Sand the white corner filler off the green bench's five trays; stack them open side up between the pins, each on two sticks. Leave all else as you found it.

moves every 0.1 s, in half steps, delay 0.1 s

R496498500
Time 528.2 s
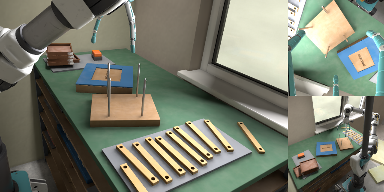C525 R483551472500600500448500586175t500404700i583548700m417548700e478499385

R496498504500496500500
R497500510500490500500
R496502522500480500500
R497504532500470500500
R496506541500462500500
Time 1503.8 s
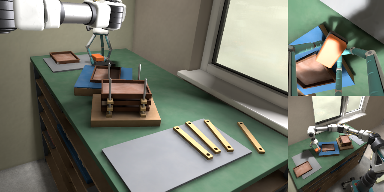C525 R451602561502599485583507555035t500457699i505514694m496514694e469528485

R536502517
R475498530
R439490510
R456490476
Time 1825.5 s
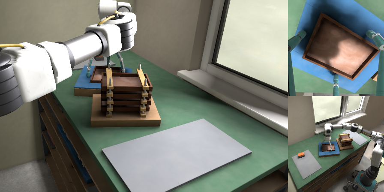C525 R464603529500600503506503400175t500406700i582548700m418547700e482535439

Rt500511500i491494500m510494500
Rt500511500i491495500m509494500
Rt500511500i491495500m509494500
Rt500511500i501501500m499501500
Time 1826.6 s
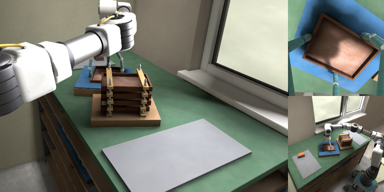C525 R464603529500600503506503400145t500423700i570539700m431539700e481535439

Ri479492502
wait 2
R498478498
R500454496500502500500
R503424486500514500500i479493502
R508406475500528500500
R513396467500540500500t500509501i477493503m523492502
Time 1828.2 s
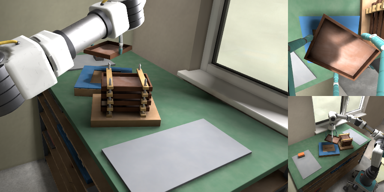C525 R471566514501600502452502412143t500427701i570541700m431540700e488515428

R543488402498552500500t500506501
R545494396498552502500
R545496396498552502500m524493502
R545498396498550502500
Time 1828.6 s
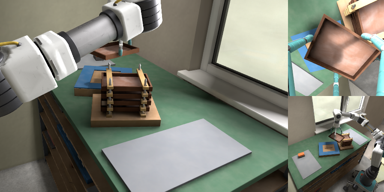C525 R478563499502600501428502430143t500427701i570541700m430540700e500513415

R545498396498550500500t500505500i477494502m524494502
R545498396498550500500m523494502e551498399
R545496396498550500500e541480394
R543496400498548502500e535480392
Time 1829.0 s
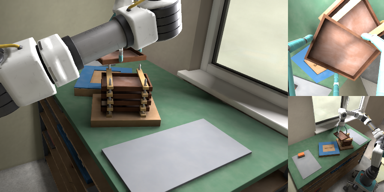C525 R486563481501600501411502454143t500427700i570541700m431541700e511514398

R540496406498546502500i477495503
R531498425498538502500t500504501m523494502
R523498446498528502500
R511496467498516500500i476494503
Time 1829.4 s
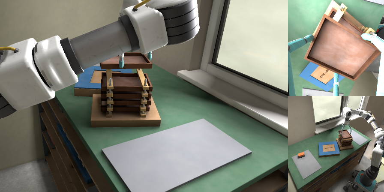C525 R493563465500600501402501478144t500427700i570541700m431541700e516511382

Rm524495502
hold
hold
hold
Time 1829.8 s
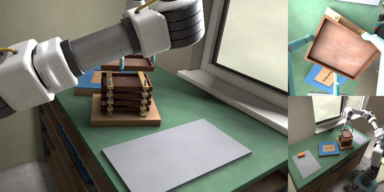C525 R495563461500600500401500485144t500427701i570541700m431541700e517511378

R498510502
R500524502
R502536502
R500540500498500502500
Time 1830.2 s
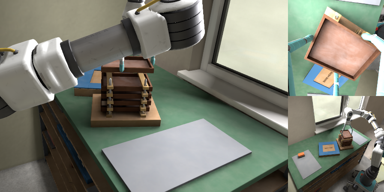C525 R495565462500600500401500485144t500427701i570541700m431541700e517512378

R498540500
R496538500
R498532500
R498524500t500503500
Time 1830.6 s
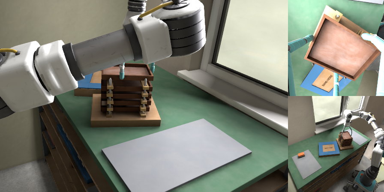C525 R496572462499600499401499485144t500427701i570541700m431541700e518516378

R498514500
hold
hold
hold
R496500500t500502500i488497502m512497502
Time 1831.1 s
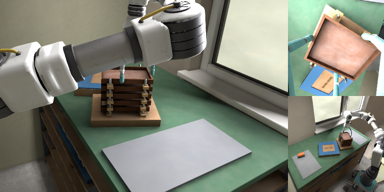C525 R496575462499600499401499485145t500427700i571542700m430541700e519517378

Rt500500501i500500501m500500501
Rt500499500i501501500m499501500
Rt500498500i501501500m499501500
Rt500498500i501501500m499501500
Rt500497500i502501500m498501500
Rt500490500i505503500m495503500
Rt500490499i504502500m496502500
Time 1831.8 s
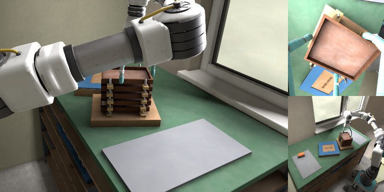C525 R496575462499600499401499485152t500423701i574543700m427543700e519517378

Rt500492499i501500500m499500500
Ri498498500
Rm500499500
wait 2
R498482498t500494500i506503500m495503500
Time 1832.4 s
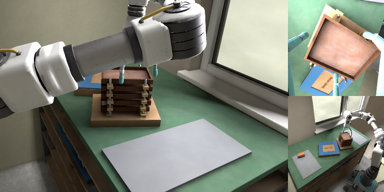C525 R496575462499600499401499485161t500413700i575543700m424544700e519517378

R498462500t500493500i507504500m494504500
R496434500
R490412505
R479398516e474450524
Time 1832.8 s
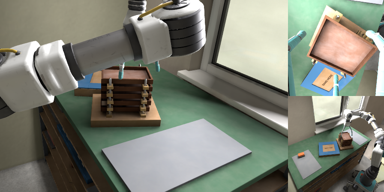C525 R496569462499600499401499485175t500406700i582547700m418548700e518516378

R463394531e461434538
R452404544e452426544
R446422549
R454442544
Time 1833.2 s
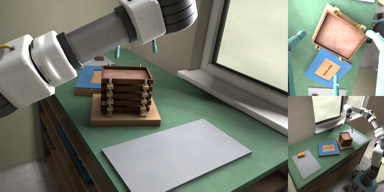C525 R490553467499600499401499485175t500406700i582547700m418548700e513505383

R463458531
R478474518
hold
R494494503
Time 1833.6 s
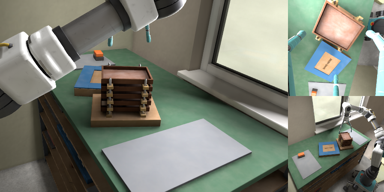C525 R485546472499600499401499485175t500406700i582547700m418548700e507499390

hold
hold
hold
hold
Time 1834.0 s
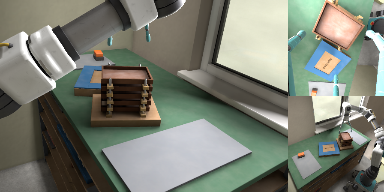C525 R485546472499600499401499485175t500406700i582547700m418548700e507499390

hold
hold
hold
hold
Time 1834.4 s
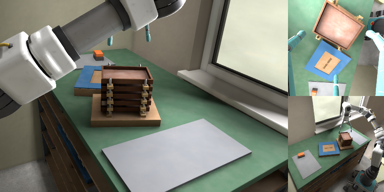C525 R485546472499600499401499485175t500406700i582547700m418548700e507499390

done
